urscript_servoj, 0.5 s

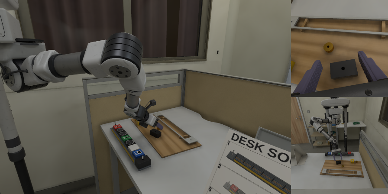R joints 53 103 -130 123 8 -39 -73, 760 21 72, 71 22 -67, 28 -96 -1, 70. Torso joints 672. Base. Camera 326 -648 480, 46 84 -29, 87 -49 -1
servoj([0.9284, 1.7917, -2.2717, 2.1495, 0.1367, -0.6834, -1.2716])
rq_move(92)
set_torso([0.672])
set_base([0.000, 0.000, 0.0000])

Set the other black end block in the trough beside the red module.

servoj([0.9223, 1.7341, -2.2921, 2.1286, 0.0964, -0.7273, -1.2676])
